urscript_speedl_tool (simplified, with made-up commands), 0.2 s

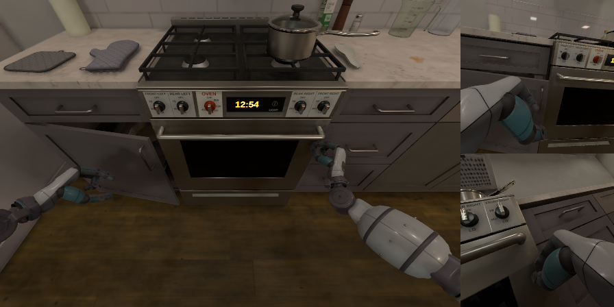R 373 567 544, -43 25 87, 69 -53 49, 0, tips 20 46 152, 26 62 153, 9 54 93. L -418 529 317, 61 73 30, 19 23 -95, 23, tips 21 -28 153, 22 -88 155, 9 -54 93. Base. Head 0 49. Camera 1215, 0 75 66, 100 0 0

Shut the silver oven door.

right: speedl(in_tool([0.000, 0.000, 0.000, 0.00, 0.00, 0.00]), a=5)
right: rq_move(255)
right: set_thumb([0.000, -0.012, 0.002])
right: set_index([0.000, 0.000, 0.000])
right: set_middle([0.000, 0.000, 0.000])
left: speedl(in_tool([0.000, 0.000, 0.000, 0.00, 0.00, 0.00]), a=5)
left: rq_move(206)
left: set_thumb([0.000, 0.000, 0.000])
left: set_index([0.000, 0.000, 0.000])
left: set_middle([0.000, 0.000, 0.000])
set_base([0.000, 0.000, 0.00])
set_head([0.00, 0.00])
